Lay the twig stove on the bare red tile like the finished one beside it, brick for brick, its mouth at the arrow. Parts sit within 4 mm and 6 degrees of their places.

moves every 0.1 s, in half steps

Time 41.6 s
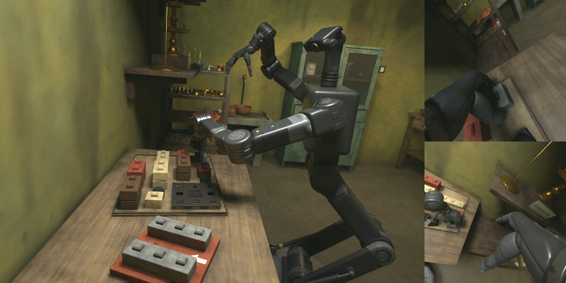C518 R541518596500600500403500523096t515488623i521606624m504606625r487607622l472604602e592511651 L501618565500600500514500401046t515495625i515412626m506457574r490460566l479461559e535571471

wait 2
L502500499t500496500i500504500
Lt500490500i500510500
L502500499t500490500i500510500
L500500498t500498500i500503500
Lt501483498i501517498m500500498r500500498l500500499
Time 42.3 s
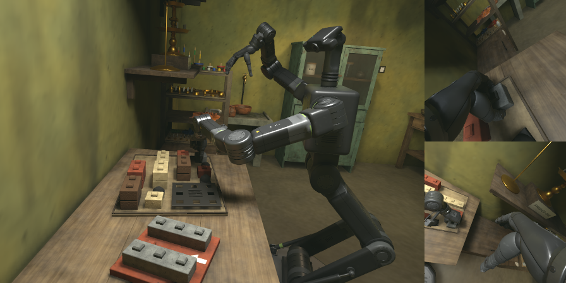C518 R541518596500600500403500523096t515488623i521606624m504606625r487607622l472604602e592511651 L501619565500600500514500401035t515488625i515419626m506457574r490460566l479461559e535572471

L502498499t503465492i504534491m500500497r500500497l500500497
L502494500t504454485i505544484m500500497r500500497l501500497
L502490500t504456486i505542485m500500497r500500497
L500480498i503543484m500500497r500500497l501499498
L501468496t506461488i501539487m500500497l500500498
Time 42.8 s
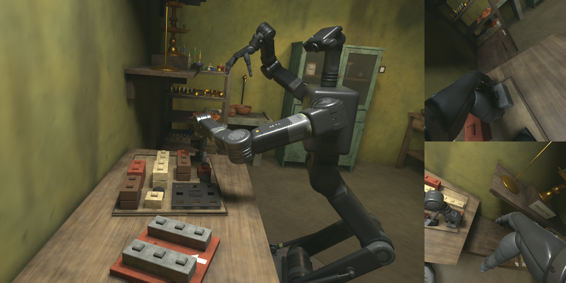C518 R541518596500600500403500523096t515488623i521606624m504606625r487607622l472604602e592511651 L501617565500600500514500401032t513485625i518421626m506457569r490460561l479460555e535571471

L500450490t506467491i501534490m500500497r500500497l500500498
L500434482500496500500t505474495i498527494m500500497l500500498
L495422462500492500500t505479496i497523495m500500497r500499497l500499498
L491420440500488500500t503482497i500518497m500500497l500499498
L486426419500486500500t501486498i501514498e504462429
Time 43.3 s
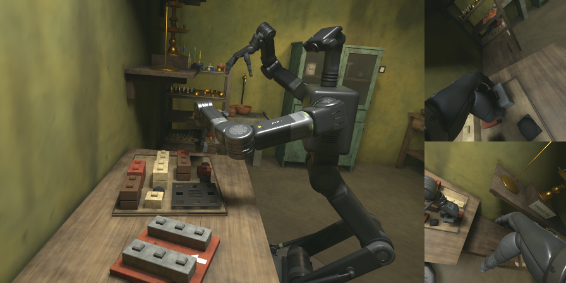C518 R541518596500600500403500523096t515488623i521606624m504606625r487607622l472604602e593511651 L499600557500600500520500402033t517487625i515421626m506457564r490459557l479460552e534565464

L485436406500482500500t500487498i501513498m500499498r500499499l500499499e513466419
L485450398500480500500t500481497i502518497e520474416
L484460393500478500500t500474495i503526495m500499499r499498499l500499499e528480416
L483468389500478500500t501470493i504529493e534484416
L483476389500478500500t501469493i504530493e537484420
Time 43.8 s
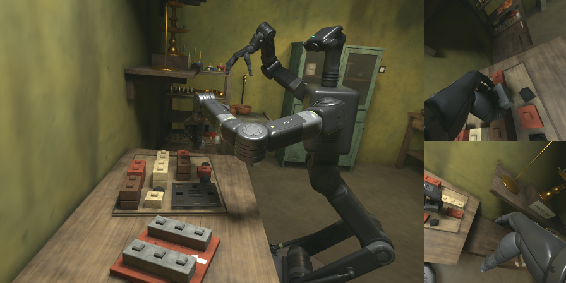C518 R541518595500600500403500523096t515488623i521606624m504606625r487607622l472604602e593511651 L495590530499600501537501407033t517486624i515421625m506455563r490457556l478458551e539558443

L483482389498478500500t501470494i503529493e540486425
L481486389499478498500t501471494e543484430
L482488387500478498500t501472494i503527494
L483492389500480500500t500475495i503525495
L485496390500480500500t500477496i503523496
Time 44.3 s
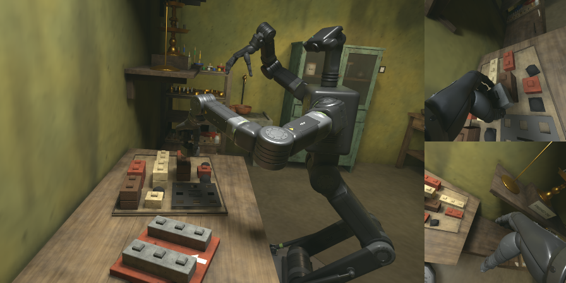C518 R541518595500600500403500523096t515488623i521606624m504606625r487607622l472604602e592511651 L490588502500600501554501416034t516486624i514421625m506455563r490457556l478458551e551555425

L484498387498478500500t500478496i502522496
L484500387498476500500
L481502389500478502500t501479496i503521496
L483504389500478502500t501478496i503522496
L483506389498478500500t501477496i503523496
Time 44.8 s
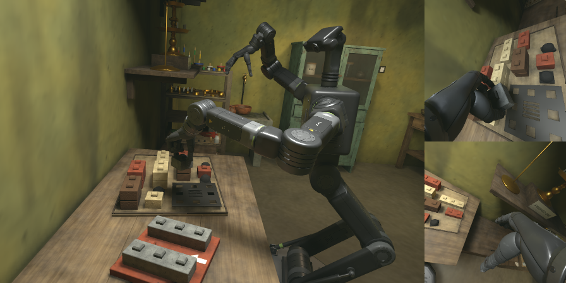C518 R541518595500600500403500523096t515488623i521606624m504606625r487607622l472604602e592511651 L485589473499600500570501428034t515486624i515421626m506455563r490457556l478458551e564552413

L483506389498478500500t501474495i503526494
L483508391500478500500t501473495i503527494e537482476
L485510392500478500500e536482478
L485512392500478500500
L483514389498478500500
